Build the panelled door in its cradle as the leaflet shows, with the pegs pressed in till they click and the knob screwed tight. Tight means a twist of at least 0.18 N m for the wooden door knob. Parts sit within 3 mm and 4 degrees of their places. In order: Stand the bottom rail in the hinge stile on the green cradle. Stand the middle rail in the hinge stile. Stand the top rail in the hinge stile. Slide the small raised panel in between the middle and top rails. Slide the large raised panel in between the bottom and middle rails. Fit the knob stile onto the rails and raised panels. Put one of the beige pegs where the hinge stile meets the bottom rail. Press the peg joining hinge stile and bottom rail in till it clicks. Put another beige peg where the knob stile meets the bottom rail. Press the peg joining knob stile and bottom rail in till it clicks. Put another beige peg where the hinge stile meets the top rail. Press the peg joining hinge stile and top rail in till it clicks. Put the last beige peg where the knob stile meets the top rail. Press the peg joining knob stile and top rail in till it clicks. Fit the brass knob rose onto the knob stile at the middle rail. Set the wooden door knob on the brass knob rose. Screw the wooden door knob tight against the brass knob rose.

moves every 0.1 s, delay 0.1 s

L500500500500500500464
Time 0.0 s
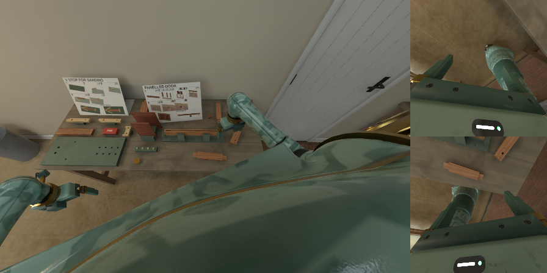C560 R533654338500600500591500540110e579609283 L374660262501600499592500540110e386588193 E476560

R501496502501500500500 L499497501
R502491506502501501500 L497491504502499501500
R505481515504502502500 L493481509504499503500
R508469523507503502500 L488470514505498504500
R511462528509504503500 L485462518507497505500
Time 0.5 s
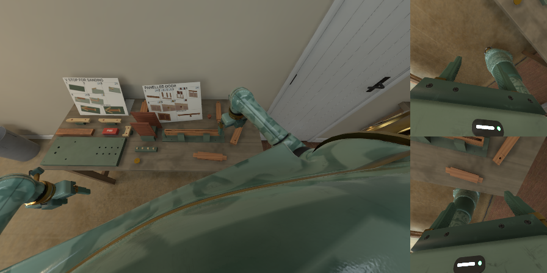C560 R534648342498600505592500539110e580608285 L372654265498600503591501541074e385586193 E476560

R511458530509505504500 L484458520508497505500
R512457531510504503500e506490516 L484456519509497505500
R512454531511504503500e505490516 L484454519509497506500
R512450531512504504500e507488517 L485453519509497506500
R514446533514504505500e508485518 L486454518509497506500
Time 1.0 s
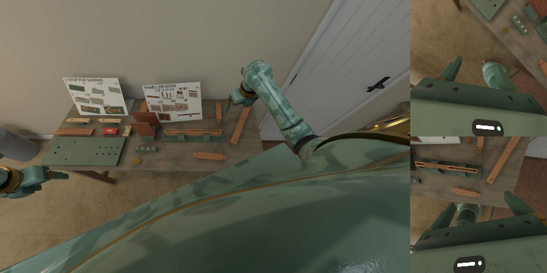C560 R541625358494597524595499531110e584602293 L363631275487598518588503547074e379578193 E476560

R515444532515504505500e507485517 L485451518510497506500e493488503
R514446529514504504500e505486516 L486447519511497507500e493488503
R514447526514504504500e504487515 L487445518512497507500e493487503
R513448523515503504500e504489513 L488447516513497507500e494488502
R513450519515502504500e503490510 L490450514512497507500e495489501
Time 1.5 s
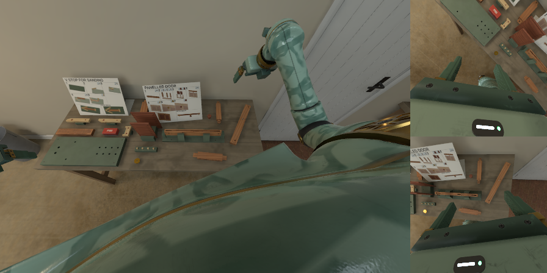C560 R549593375488585551597499524110e588593303 L355601286473589538585503553074e374570195 E476560

R513451516515502504500e502491509 L492449513512497507500e495490502
R513449514516502504500e501492508 L494449511513498508500e496491501
R514449512517502504500e500494506 L497451509514498508500e497493499
R512455508516502504500e500496504 L499452508514498508500e498494498
R508469504512501503500e500498502 L501453506514499508500e498496499
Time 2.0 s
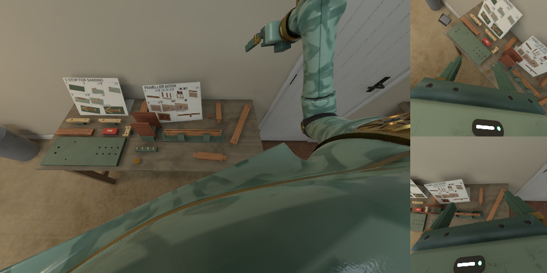C560 R555569382485568572598500521110e589590307 L352578291461575554582502557074e373566196 E476560

R504484501506500501500e500500501 L502462504512499507500
R502494501 L502474502509499505500
R500499500501500500500 L501486501
L500495500502500501500
L500499500
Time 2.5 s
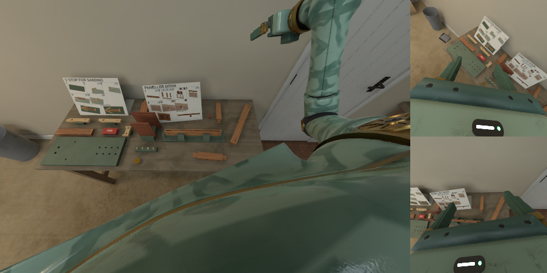C560 R556563382484562577598500520110e589589307 L353563293454562564581500559074e372564195 E476560

hold
hold
B501502498
B502507492
R499499500 B504514485
B507521477
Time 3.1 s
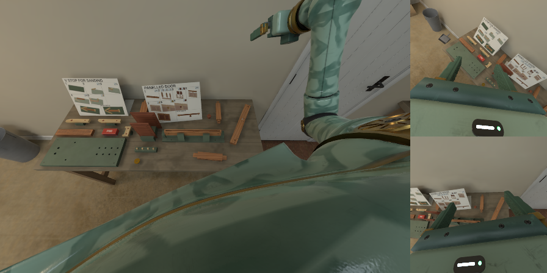C560 R556563382484562577598500520110e588589307 L353563293454561564581500558074e371565195 E476560

B510528470
B512535462
B514541456
B516545450
B517549446
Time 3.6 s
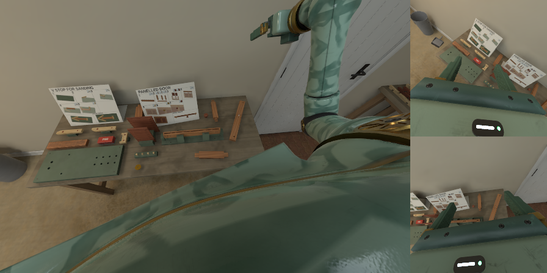C560 R556563382484561577598500520110e588589307 L353563293454561564581500559074e372565195 E476560

B519553441
B520556438
B521558437
B522560434
B523560434
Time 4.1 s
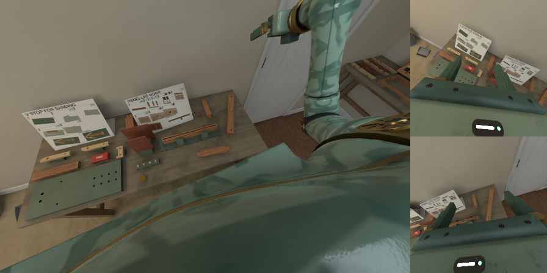C560 R556563382484561577598500521110e587589305 L353563293454561564581500559074e368565198 E476560

B522560434
B521557437
B520555439
B519552443
B517548448
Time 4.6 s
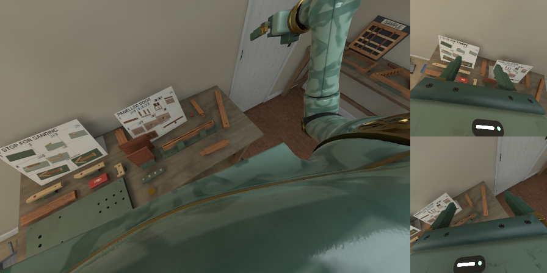C560 R556563382484561577598500520110e589589308 L353563293454561564581500559074e373565195 E476560

B515544452
B513539457
B511533464
B509526472
B507520478
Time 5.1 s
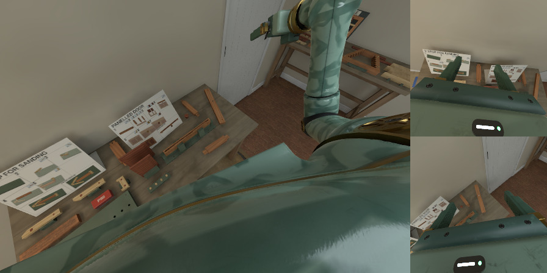C560 R556563382484561577598500520110e590589308 L353563293454561564581500559074e373565195 E476560

B504513486
hold
hold
hold
hold
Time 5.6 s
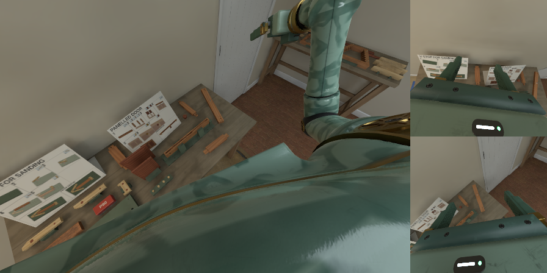C560 R556563382484562577598500520110e589589308 L353563293454561564581500558074e373565195 E476560

hold
hold
hold
hold
hold
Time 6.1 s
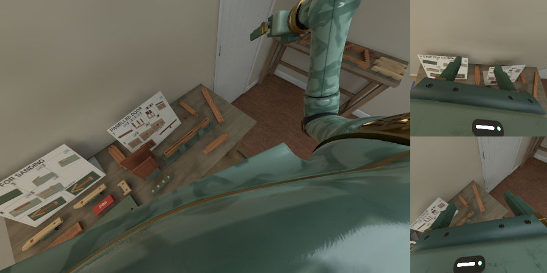C560 R556563382484562577598500520110e589589307 L353563293454561564581500558074e373565195 E476560

R501500500
hold
L499501500
R500503499e512498498 L500504500e498496496
R500509499e521498496 L501508499e497494492
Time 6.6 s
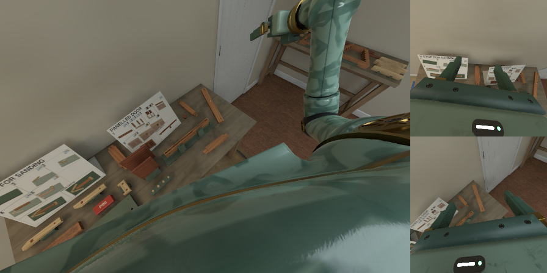C560 R556563383484562577598500520110e589589307 L353563293454561564581500558074e372565195 E476560

R501514499e523501496 L501513499e496498492
R501518500e521505496 L501518500e497504493
R501522500e520508495 L500522500e498507493
R500526500e518511493 L500526500e499509493
R500524500e514511495 L500524500e499511495
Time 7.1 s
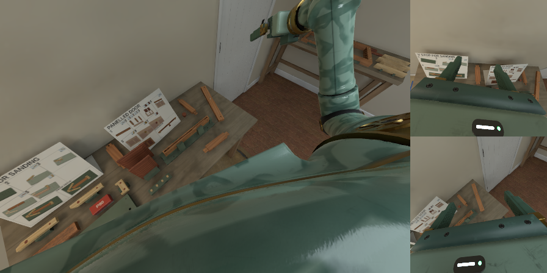C560 R556564382484562577598500520110e601583304 L353564293454561564581500559074e371557190 E476560

R500520500e511511498 L500521499e499511496
R501519499e510511499 L500519499e499512497
R500522499e510513497 L500522500e499513497
R500521500e509512498 L500521500e499513497
R500521500e509512498 L500521500e499513497
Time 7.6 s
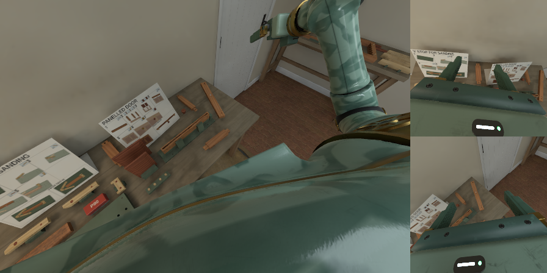C560 R556565382484562577598500521110e607578303 L353565293454561564581500559074e370553189 E476560

R501520500e508512499 L501520499e499514498
R501520500e508512499 L500520499e499514498
R500521500e508513498 L500522500e499514498
R500522499e507513498 L500523500e499513498
R500522499e507513498 L500522500e500513498
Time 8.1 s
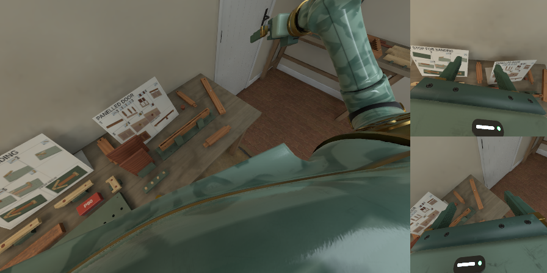C560 R556565382484562577598500521110e610573302 L353565293454561564581500559074e370548188 E476560

R500521500e507512499 L500520500e499513498
R500521500e507512499 L500521500e500512498
R501521500e507512499 L500521500e500511498
R501523500e507512498 L500523499e500510498
R500522500e507511498 L501522499e500507498
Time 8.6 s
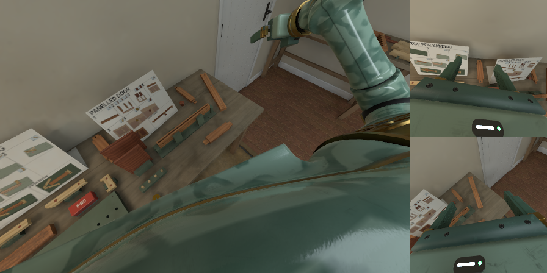C560 R557565381484562577598500521110e615568300 L353565292454561564581500559074e370543186 E476560

R500521499e507510498 L501521500e500502498
R500520499e507508498 L500520500e501499498
R500519500e507506499 L500520500e501501498
R500517500e507504499 L500516500e501504499
R500513500e507500499 L501512500e501505499
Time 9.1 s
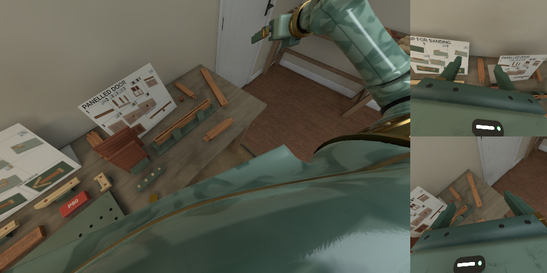C560 R557564380484562577598500521110e618561299 L353565291454561564581500559074e371534184 E476560

R500507499e506495499 L501507499e501503499
Re505492498 Le501500499
hold
hold
hold
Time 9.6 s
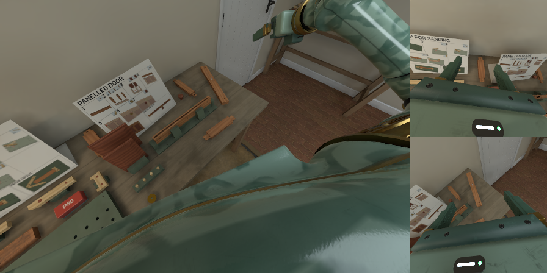C560 R557563380484562577598500521110e621554298 L354562291454561564581500559074e372529183 E476560

hold
R501502500 L500502500
R501506500e503498499 L500506500e500503500
R500511500e504499499 L500511500e501506500
R500516500e503505499 L500516500e501509500
R500519500e502513499 L500519500e501512500
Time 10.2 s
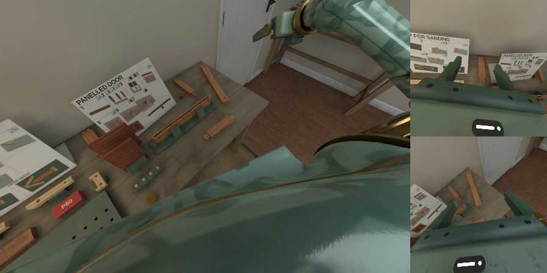C560 R558563379484562577598500521110e623551297 L354563290454561564581500559074e372528183 E476560

R500524500e500521500 L500524500e501515501
R500528500e499528500 L500528500e500517501
R500525500e499527500 L500526500e500515501
R500521500e499523501 L500521500e501513501
R500521500e499524501 L500520500e501513501
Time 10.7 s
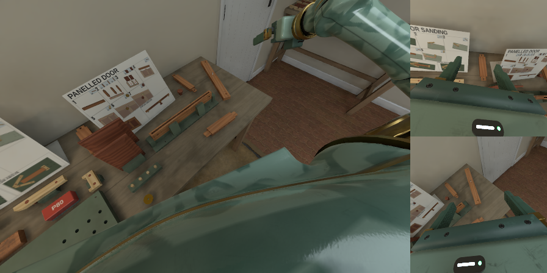C560 R558565378484562577598500521110e623552295 L355565289454561564581500559074e373525181 E476560

R500521500e499526501 L500521500e501514501
R500522500e498527501 L500522500e501515501
R500521500e498526502 L500521500e501514501
R501519500e499524502 L500519500499500500500e502513501
R501520500e498526502 L500521499e502513501
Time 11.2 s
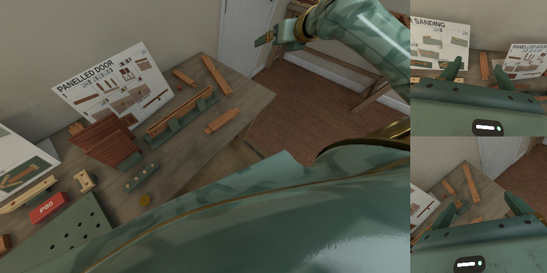C560 R559565376484562577598500521110e624554293 L356565287454561564581500559074e374521180 E476560

R500524500e498530502 L500524500e502515501
R500524500e497530502 L500524500e501516501
R500523500e498529502 L500523500e502515501
R500521500e498527502 L500521500e502514501
R501523499e498529502 L500522499e502515501
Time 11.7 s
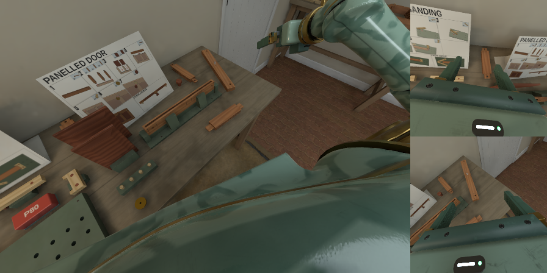C560 R561565372483562577598500521110e624559290 L357565283454562564581500559074e377517177 E476560

R501523500e497529502 L500523500e502515501
R500522500e497528503 L500522500e503514501
R500523499e497529502 L500523499e503514501
R500521499500501500500e497528502 L500521499e503514501
R500520499e497526502 L501520499e503513501
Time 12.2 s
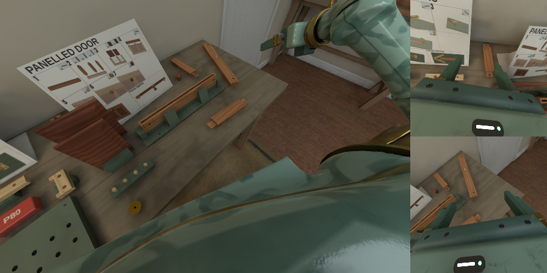C560 R562564368484562577598500521110e625561287 L359565279454562564581500559074e380512174 E476560

R501517500e498523502 L501517500e504511501
R501514500e499521503 L500513499e506508501
R501508499e499514502 L500507499501500500500e506505500
Re501504500
R500499499
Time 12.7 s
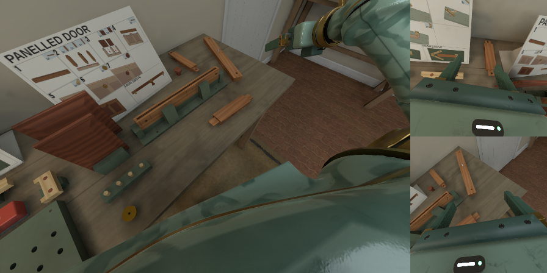C560 R564562364484562577598500520110e626562284 L361562275454561564581500559074e384507170 E476560

hold
hold
hold
E502498
E519481
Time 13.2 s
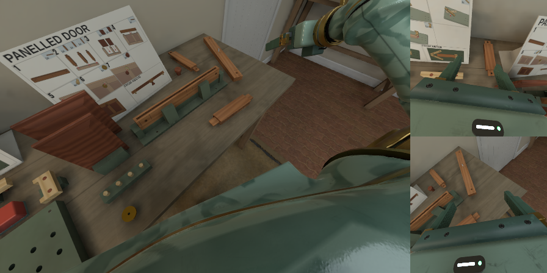C560 R564562364484562577598500520110e626561284 L361562275454561564581500559074e384507170 E476560

E547453
E574425
E587412
E576422
E549450
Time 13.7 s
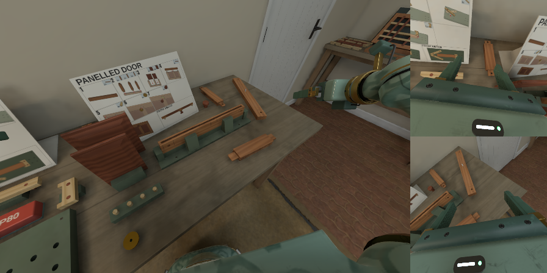C546 R594567343503562579600500496110e635566250 L375567305471561573593500537074e373512197 E490546

hold
hold
hold
hold
hold
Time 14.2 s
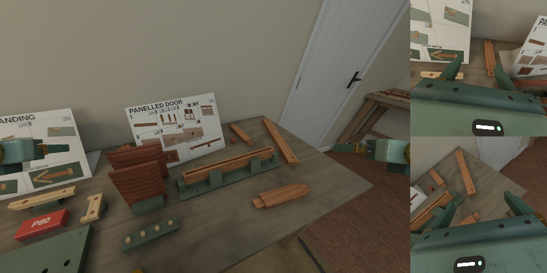C536 R612571324516562577598500479110e637570227 L390571324483561577598500521074e369515218 E500536

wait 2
L496500501500499500500
L489499504500496499500e496509501
L481499507501492497500e492519503
L472501510501488495500e490527506
L467505512500485494500e489534511
L465510514498484492500e489541516
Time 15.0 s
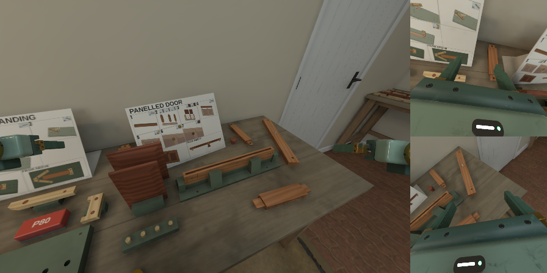C536 R612571324516562577598500480110e636570227 L382571327478561576595496532074e367522219 E500536

L467515515495484491500e490545520
L472522516492484489500e493548529
L483527518490486488500
L495531520487490487500e504546544
L509531522484494488500e510541549
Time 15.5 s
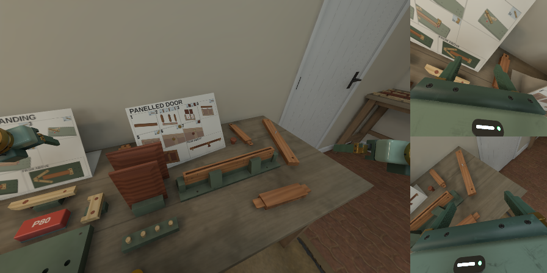C536 R612571324516562577598500480110e637570227 L367580335471574561580485557074e363546232 E500536

L522527525482499489500e517534556
L533521525482504490500
L541514525483508492500
L543506522484510495500
L543499520486511497500
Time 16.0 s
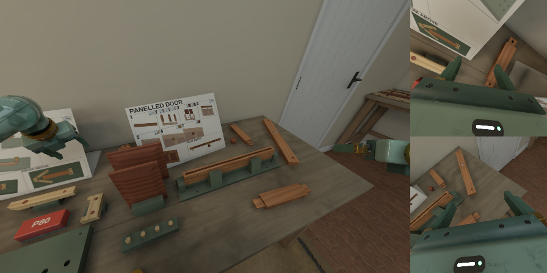C536 R612571324516562577598500479110e637570226 L380593348487593534579488561074e372562261 E500536

L541495518488512499500e531499542
L535492514491512500500e528497534
L529491510493510500500e524495527
L521492507495507501500e518494518
L513495504497505501500e512496512
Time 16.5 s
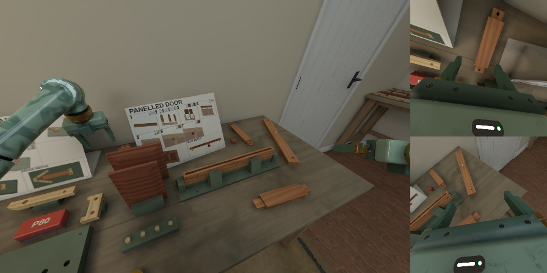C536 R612571324516562577598500479110e636570226 L401591357495599515590498544074e389560283 E500536

L506498502
L501499500
hold
hold
L500504500499500499500
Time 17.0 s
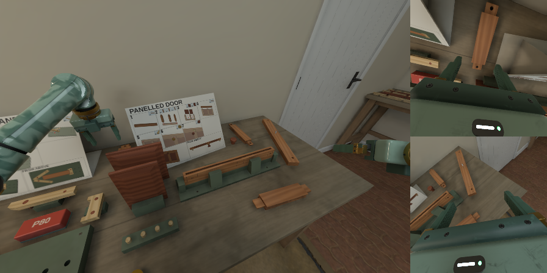C536 R612571324516562577598500479110e637570227 L403590358495599513591500541074e390560284 E500536

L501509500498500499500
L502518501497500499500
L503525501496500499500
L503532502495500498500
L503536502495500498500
